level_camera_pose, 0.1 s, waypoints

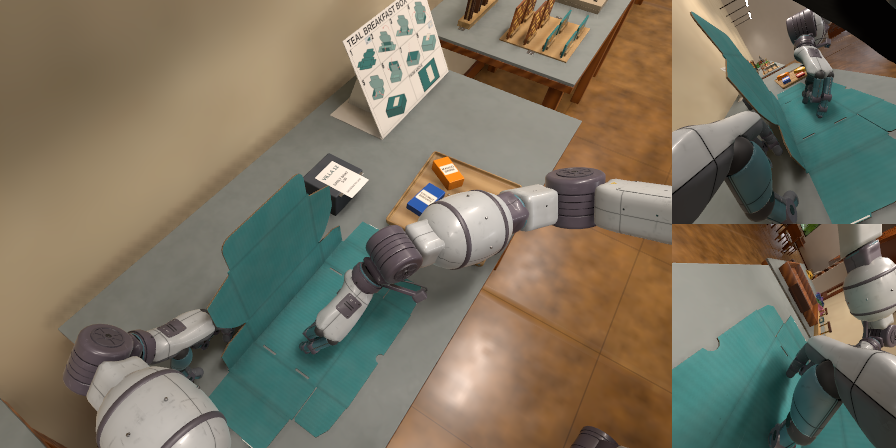R -24 922 445, -38 89 26, -58 -2 -81, 57, tips 15 5 153, 19 110 154, 8 54 91. L -239 900 376, 17 98 4, -55 13 -82, 41, tips 21 -16 147, 22 -101 149, 9 -54 93. Base. Camera 942, 1 79 62, 100 -1 0
R494731361462589526442498419057t500500500i500500500m500500500 L440725344517598504445513418041t500500500i500500500m500500500 B500500500

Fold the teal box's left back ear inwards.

R493737362464590526442500419056t506501501i502501501m500500499 L435728340522597505444517419049t499506507i500495505m500500499
